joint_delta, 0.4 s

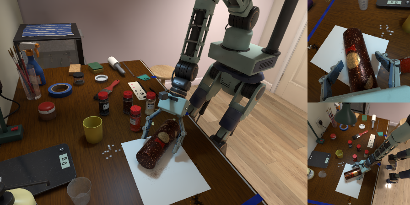R joints -10 55 7 104 -7 -13 -6, 633 194 33, 52 24 -82, 43 -90 1, 114. Torso joints 358. Camera 983 601 568, -50 -66 -56, -82 57 7

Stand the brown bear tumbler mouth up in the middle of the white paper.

R500501500501500496500460
